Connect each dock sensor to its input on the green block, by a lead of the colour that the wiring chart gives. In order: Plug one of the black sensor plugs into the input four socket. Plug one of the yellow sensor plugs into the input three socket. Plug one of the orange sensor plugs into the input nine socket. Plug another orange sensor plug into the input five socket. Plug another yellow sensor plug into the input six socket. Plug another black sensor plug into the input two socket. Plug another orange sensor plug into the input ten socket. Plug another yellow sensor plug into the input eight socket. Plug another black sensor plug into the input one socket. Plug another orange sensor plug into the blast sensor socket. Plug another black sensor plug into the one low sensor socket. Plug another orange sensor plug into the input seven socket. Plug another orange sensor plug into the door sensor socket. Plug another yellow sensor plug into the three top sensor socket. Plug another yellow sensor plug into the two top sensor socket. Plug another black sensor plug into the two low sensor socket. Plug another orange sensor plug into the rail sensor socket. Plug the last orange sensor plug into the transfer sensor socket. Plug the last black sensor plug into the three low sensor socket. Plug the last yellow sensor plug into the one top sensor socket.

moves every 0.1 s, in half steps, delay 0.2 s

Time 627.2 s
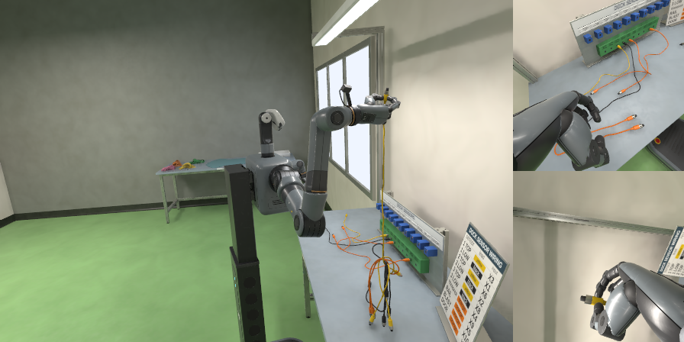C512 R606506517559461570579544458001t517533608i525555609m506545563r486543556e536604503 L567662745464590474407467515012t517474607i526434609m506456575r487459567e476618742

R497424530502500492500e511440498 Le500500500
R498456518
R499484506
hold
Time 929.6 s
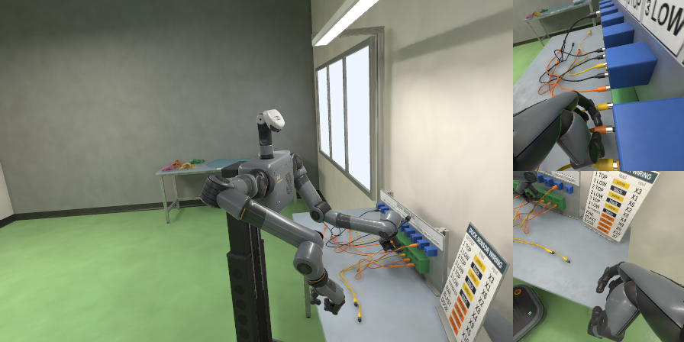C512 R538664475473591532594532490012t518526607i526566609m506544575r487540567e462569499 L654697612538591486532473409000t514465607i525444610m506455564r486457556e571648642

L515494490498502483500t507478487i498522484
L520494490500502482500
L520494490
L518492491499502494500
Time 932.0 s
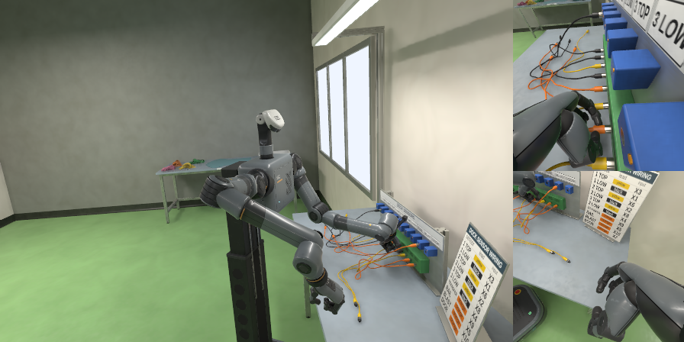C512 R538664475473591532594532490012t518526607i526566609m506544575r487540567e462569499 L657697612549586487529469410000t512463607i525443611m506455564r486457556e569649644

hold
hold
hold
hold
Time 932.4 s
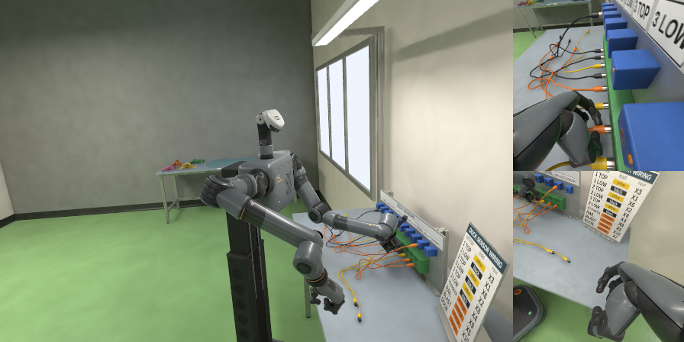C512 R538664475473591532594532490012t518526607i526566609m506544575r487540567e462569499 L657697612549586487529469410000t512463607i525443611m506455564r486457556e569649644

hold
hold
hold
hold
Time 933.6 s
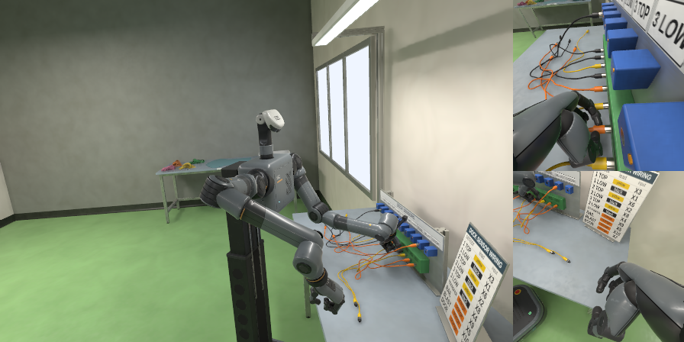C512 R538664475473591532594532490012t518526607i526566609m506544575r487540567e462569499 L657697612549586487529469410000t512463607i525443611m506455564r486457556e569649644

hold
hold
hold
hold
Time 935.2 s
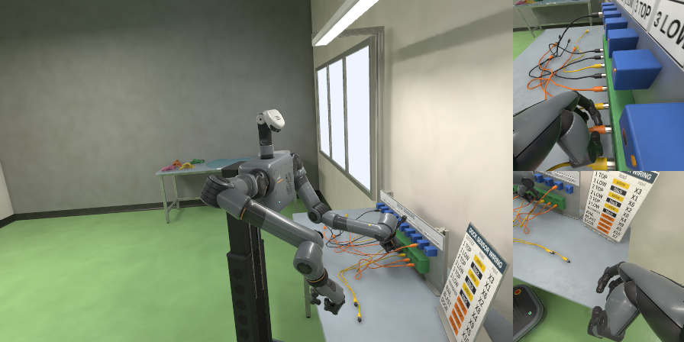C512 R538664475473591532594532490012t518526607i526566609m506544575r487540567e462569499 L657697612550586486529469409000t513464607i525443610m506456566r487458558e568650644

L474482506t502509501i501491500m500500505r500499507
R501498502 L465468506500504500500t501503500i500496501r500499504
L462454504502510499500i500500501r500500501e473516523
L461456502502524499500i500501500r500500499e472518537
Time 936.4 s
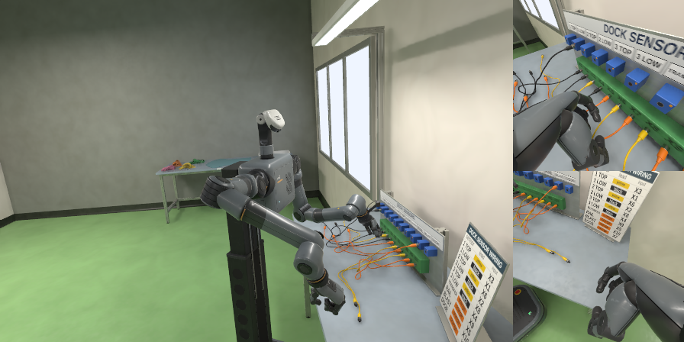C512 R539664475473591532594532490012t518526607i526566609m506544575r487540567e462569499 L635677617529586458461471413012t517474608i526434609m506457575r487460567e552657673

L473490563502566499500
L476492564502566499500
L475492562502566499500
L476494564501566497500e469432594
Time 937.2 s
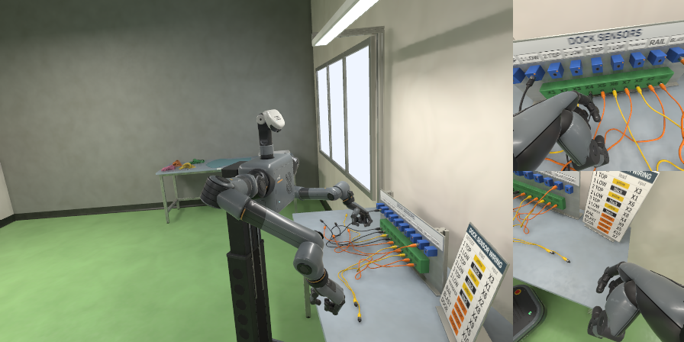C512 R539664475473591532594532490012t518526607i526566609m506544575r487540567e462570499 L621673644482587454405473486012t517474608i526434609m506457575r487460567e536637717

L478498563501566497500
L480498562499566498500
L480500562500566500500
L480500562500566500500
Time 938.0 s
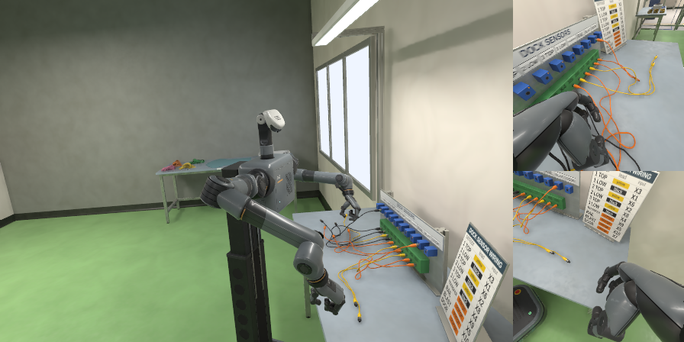C512 R539664475473591532594532490012t518526607i526566609m506544575r487540567e462569499 L611672672453588488436475572012t517474608i526434609m506457575r487460567e538614733

L476504564500566500500
L476504564501568502500
L475504562501568502500e527474504
L475506562501566502500e523468506
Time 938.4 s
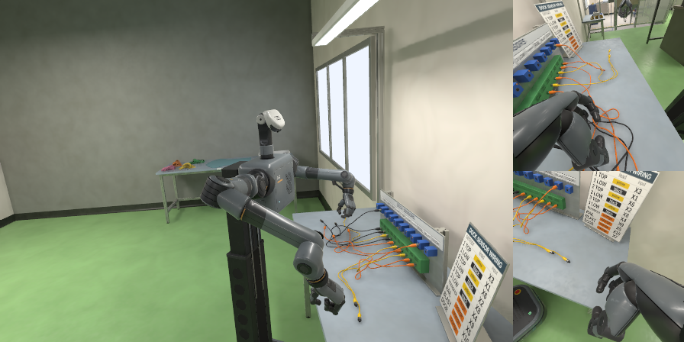C512 R539664475473591532594532490012t518526607i526566609m506544575r487540567e462569499 L606673686454588511478477595012t517474608i526434609m506457575r487460567e543611734

L473508563501566502500e516472505
L472510564501566502500
L473510563500566500500
L473512563500566500500
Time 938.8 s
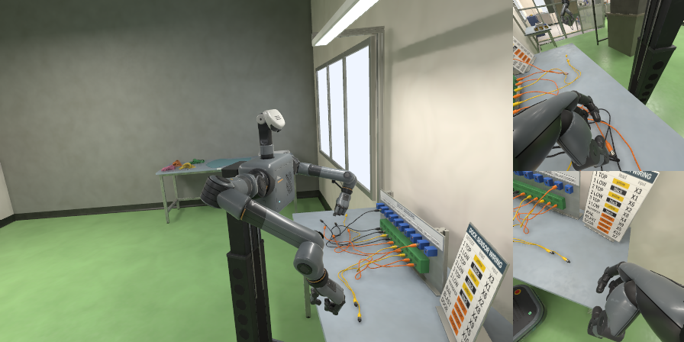C512 R539664475473591532594532490012t518526607i526566609m506544575r487540567e462569499 L600674700465588531526478594012t517474608i526434609m506457575r487460567e547605735

L471514562503566501500
L473516561503566501500
L474522560501566502500
L475532557501566502500
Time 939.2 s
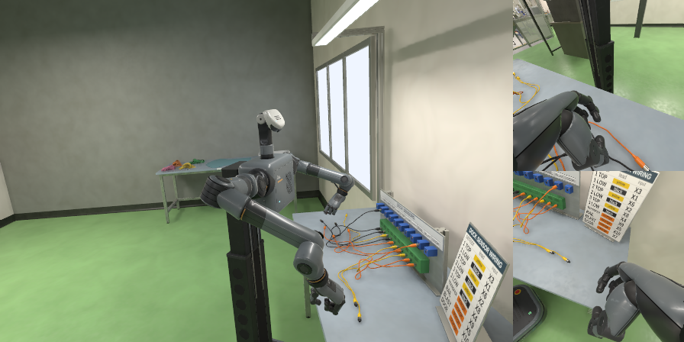C512 R539664475473591532594532490012t518526607i526566609m506544575r487540567e462569499 L595677714484589544568478570012t517474608i526434609m506457575r487460567e546600736

L479542551500566500500
L483552538500566500500
L488560524500566500500
L492562511501562502500
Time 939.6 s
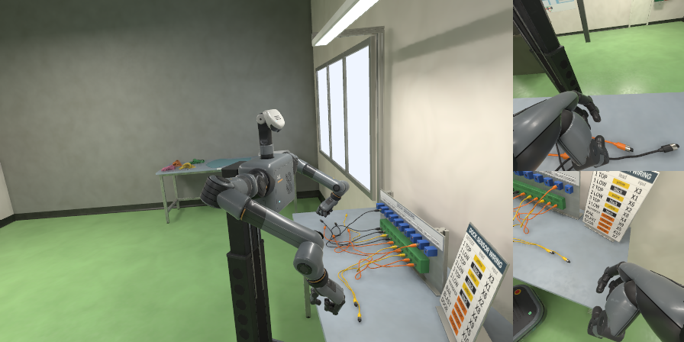C512 R539664475473591532594532490012t518526607i526566609m506544575r487540567e462569499 L591684726505589546593479530012t517474608i526434609m506457575r487460567e544595737

L496558504500556500500
L498554501500544500500
L497548499500530500500
L500530500499516498500
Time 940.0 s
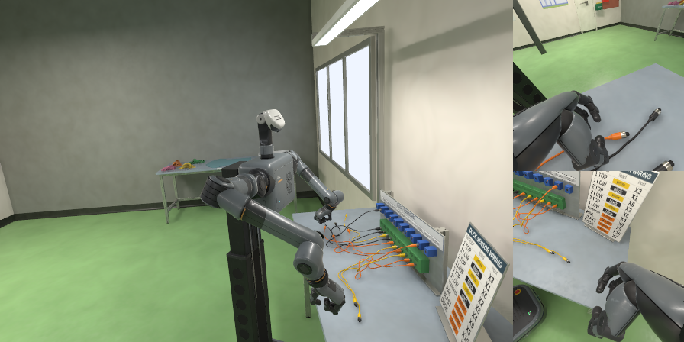C512 R539664475473591532594532490012t518526607i526566609m506544575r487540567e462569499 L590697728523589539597481486012t517474608i526434609m506457575r487460567e547594737

hold
hold
hold
L504514512500496500500
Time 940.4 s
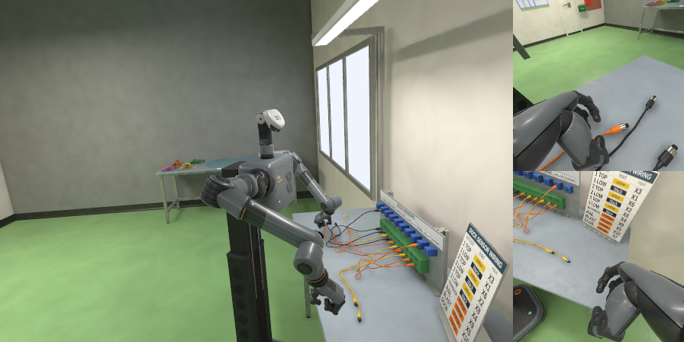C512 R539664475473591532594532490012t518526607i526566609m506544575r487540567e462569499 L590703728527589536595480476012t517474608i526434609m506457575r487460567e548597737

L509530522500492500500
L512538523500492500500
L508538516500494500500
L505532509500496500500
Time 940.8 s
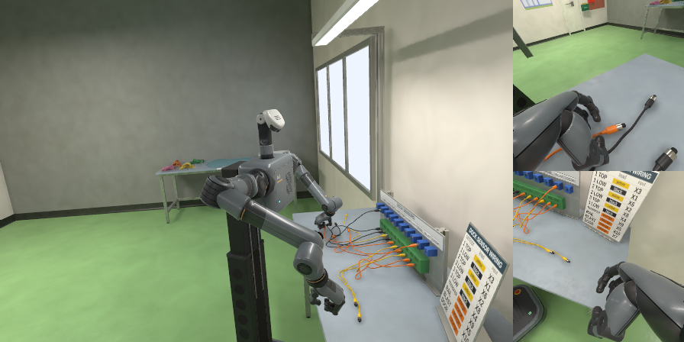C512 R538664475473591532594532490012t518526607i526566609m506544575r487540567e462569499 L591707731526589537596480480012t517474608i526434609m506457575r487460567e548599736

L502526504
L503514510
L506508517
L507508519i500499503
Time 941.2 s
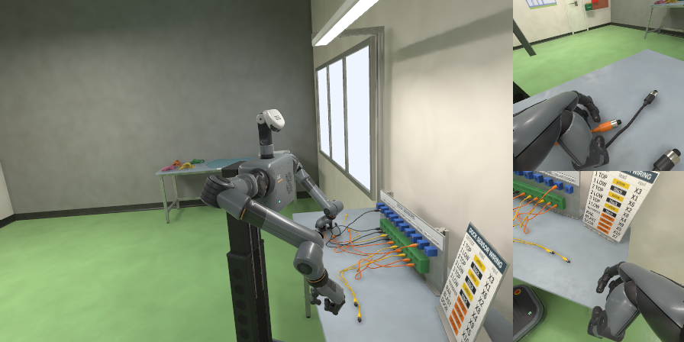C512 R538664475473591532594532490012t518526607i526566609m506544575r487540567e462569499 L592713733525589538597481482012t517474608i526435607m506457575r487460567e549605735

Li500498503
hold
R502498504 Li500496504
Li500495504
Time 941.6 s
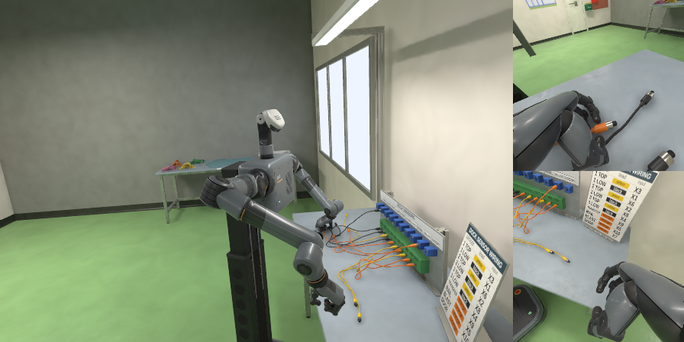C512 R538665475473591532594532490012t518526607i526566609m506544575r487540567e462569499 L592713735524589538597481482011t517474608i526436607m506457575r487460567e549605735

hold
Li500494504
L502508504499500498500t500497500i500499503
L502504504499498498500t500495500i500503502
L502500504499494498500
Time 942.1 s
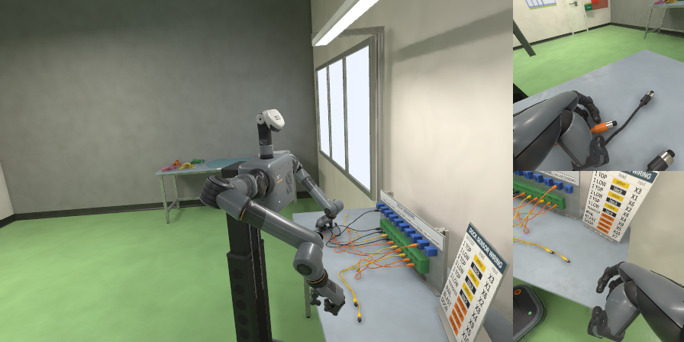C512 R538665475473591532594532490012t518526607i526566609m506544575r487540567e462569499 L593712735525589538597481482011t517473608i526436608m506457575r487460567e549605734

Lt500497500i499504501
L503504501t500498500i499505500
L499504498t500498500i499505500
Lt500501499i500501500
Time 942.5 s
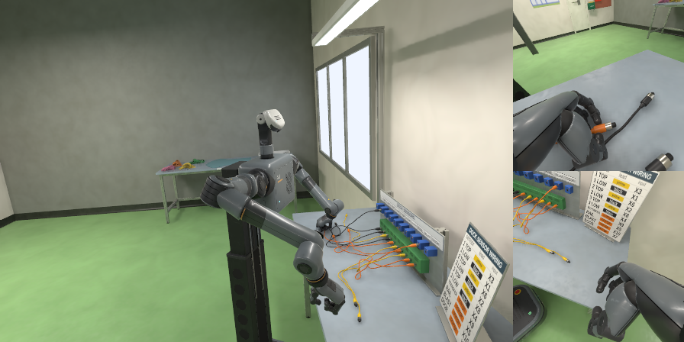C512 R539664475473591532594532490012t518526607i526566609m506544575r487540567e462569499 L593712735524589539597481485004t517469608i525441609m506457575r487460567e549605735

Lt501497497i500503498m500500499r500500499
Lt502491495i500506495m500500497r500500497
Lt502488495i499509495
L502496499t502488496i499511495m500500497r500500497
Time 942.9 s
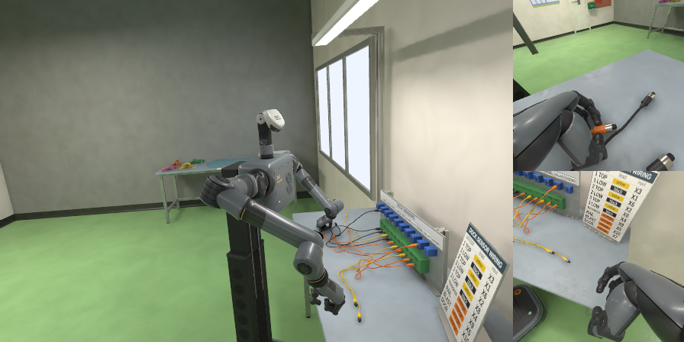C512 R539664475473591532594532490012t518526607i526566609m506544575r487540567e462569499 L593713735524589539597480485002t517468607i525443608m506457574r487460566e549605735

L500474500m500500497r500500497
L500448500t502491496i499509495m500500497r500500497
L500422496501500497500t502494498i500506497m500500497r500500497
L500406487501502497500t502493497i499507496m500500497r500500497e495420512
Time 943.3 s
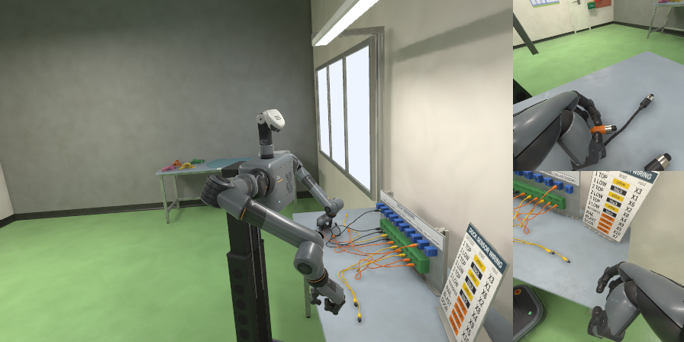C512 R539664475473591532594532490012t518526607i526566609m506544575r487540567e462569499 L593709735524589539597480485000t516467607i525444609m506457570r487460562e549603735

L505408462499502498500t502492496i499508495m500500497
L511418438499502498500t502491496i499509495m500500497r500499498
L515434419501502497500t503489496i499510494
L519450405500502496500t503489495i499511493m500499498r500499499
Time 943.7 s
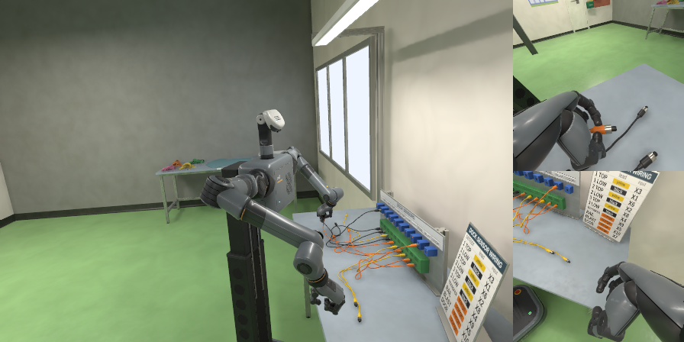C512 R538664475473591532594532490012t518526607i526566609m506544575r487540567e462569499 L594690729527589538596478484000t516467607i525444609m506456566r487460559e548588737

L521460400r500499499
R500500500 L520466398499502498500m500499499r500499499
L519470396501502497500
L519470396500502496500e557540476
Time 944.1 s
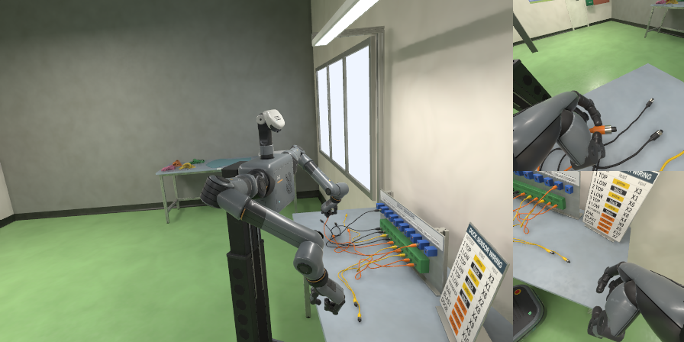C512 R539664475473591532594532490012t518526607i526566609m506544575r487540567e462569499 L598679709530588537595475482000t515466607i525444609m506456564r487458557e554586736

L521472395498502496500e550562475
L520474393496502497500e562560462
L519476401498502496500e567538459
L518478415e563526457
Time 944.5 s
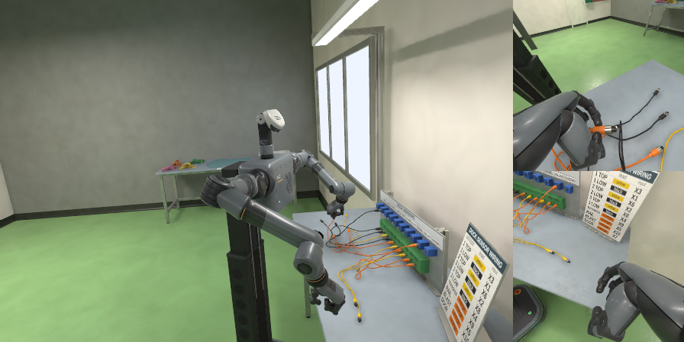C512 R539664475473591532594532490012t518526607i526566609m506544575r487540567e462569499 L602673686533587537594473481000t515466607i525444609m506455564r486458557e567593731

L511488450e538510474
L503496483
Lt504491496i499509495r500499500
Lt504495498i500506497r500499499
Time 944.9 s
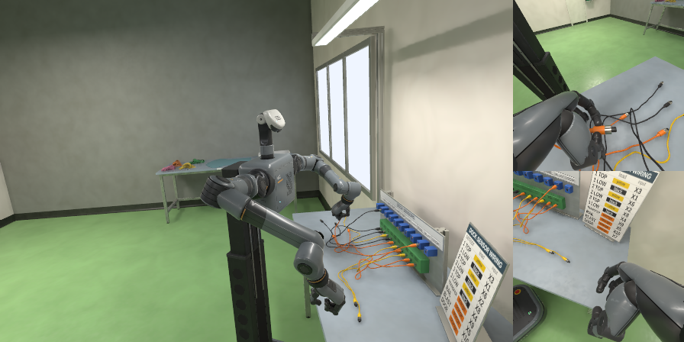C512 R539665475473591532594532490012t518526607i526566609m506544575r487540567e462569499 L605669671534586537594471480000t515466607i525444609m506455564r486458557e579600723

Lt504496498i500505497
Lt503496498
Lt502495498
L502502499
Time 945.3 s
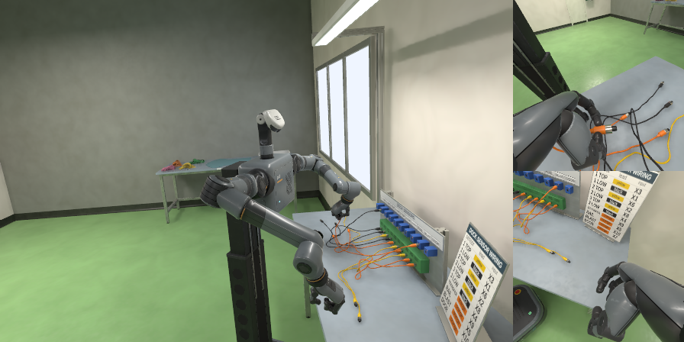C512 R538664475473591532594532490012t518526607i526566609m506544575r487540567e462569499 L605669671534587536594471480001t517467607i525444609m506455564r486457556e579600723

hold
hold
hold
hold
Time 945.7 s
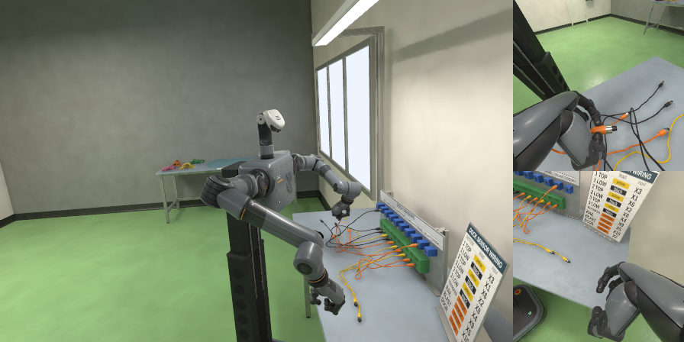C512 R539664475473591532594532490012t518526607i526566609m506544575r487540567e462569499 L605670671534587536594471480001t517467607i525444609m506455564r486457556e579600723

hold
hold
hold
hold
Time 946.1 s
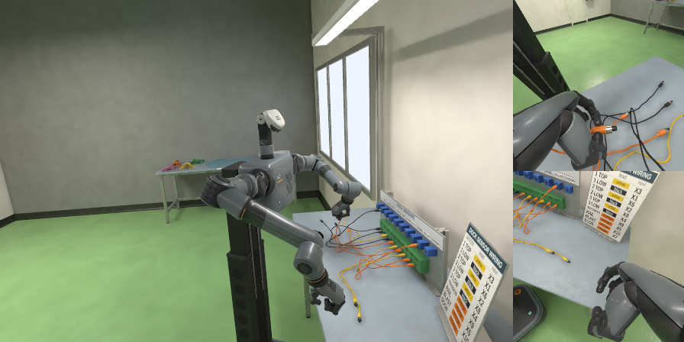C512 R539664475473591532594532490012t518526607i526566609m506544575r487540567e462569499 L605670671534587536594471480001t517467607i525444609m506455564r486457556e579600723

hold
B500500497
B500500488
B500500477
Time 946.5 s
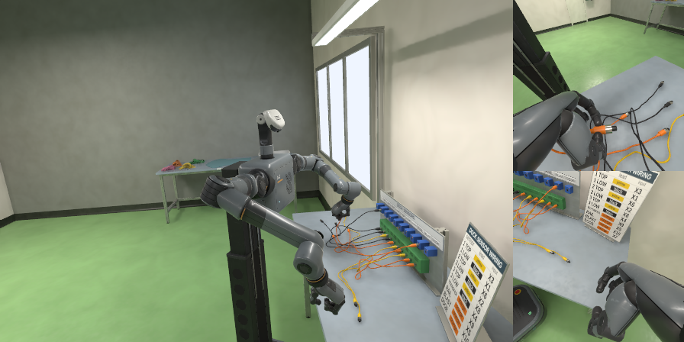C512 R539664475473591532594532490012t518526607i526566609m506544575r487540567e462569499 L605670671534587536594471480001t517467607i525444609m506455564r486457556e579600723

R497500499 B500500465
L499498498 B500500457
B500500448
R497500499 B500500442
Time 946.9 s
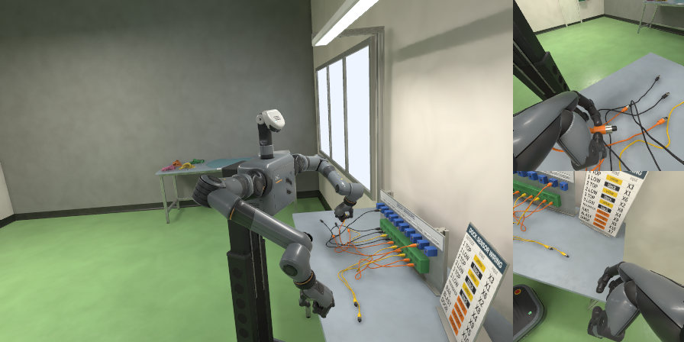C512 R527664472475591534593532483012t518526607i526566609m506544575r487540567e455569501 L609670663537587534592471473001t517467607i525444609m506455564r486457556e585600718

L499500498 B500500435
B500500429
B500500424
R497500500 L499498499500502500500 B500500421
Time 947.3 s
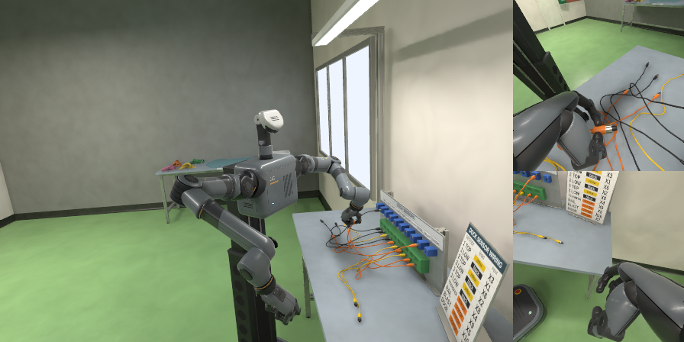C512 R499664469482591538589532467012t518526607i526566609m506544575r487540567e435569510 L614670641542587526586471457001t517467607i525444609m506455564r486457556e600600701

B500500420
L500500500 B500500419
B500500420
B500500422
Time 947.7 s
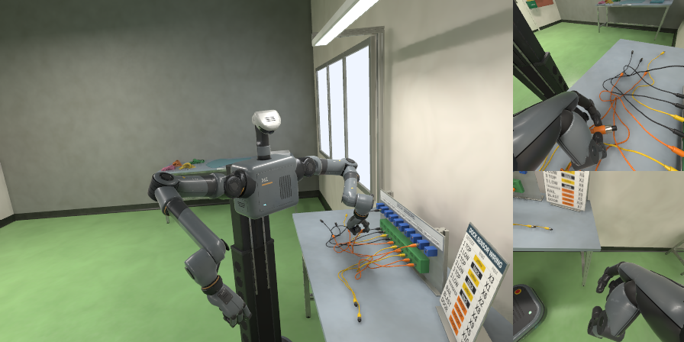C512 R462664473491591541578532447012t518526607i526566609m506544575r487540567e410569528 L615669613548587515572471437001t517467607i525444609m506455564r486457556e615600675

B500500426
B500500431
B500500437
B500500444
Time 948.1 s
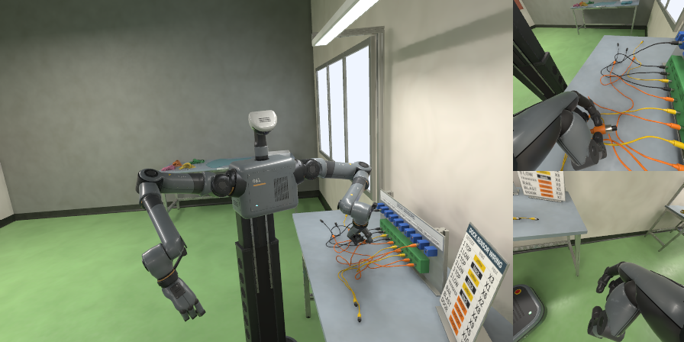C512 R428664485501591542564532430012t518526607i526566609m506544575r487540567e390569551 L609670586550587504556471422001t517467607i525444609m506455564r486457556e624600645

R502500501 B500500452
R502500499 L501500502t501495498i500504498 B500500461
B500500471
R502498498 B500500481
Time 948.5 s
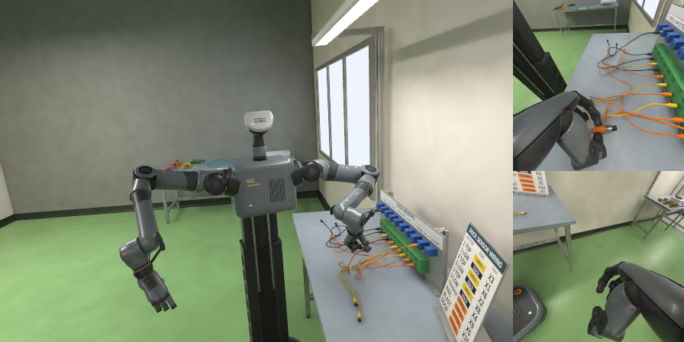C512 R407664497508591541552532421012t518526607i526566609m506544575r487540567e379569570 L602669568550587496543471414001t517467607i525444609m506455564r486457556e626600623

L502500500 B500500491
R504500499 L504500503500498500500
hold
hold
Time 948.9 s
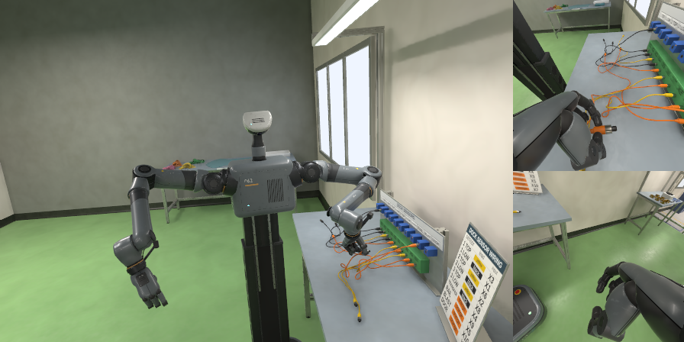C512 R401664502510591541548532418012t518526607i526566609m506544575r487540567e376569578 L599669563550587493538471412001t516467607i525444609m506455564r486457556e625600614

hold
hold
L523496494e505472497
L551494488498502500500e508446501
L574490484489506502500t502494498r500500501
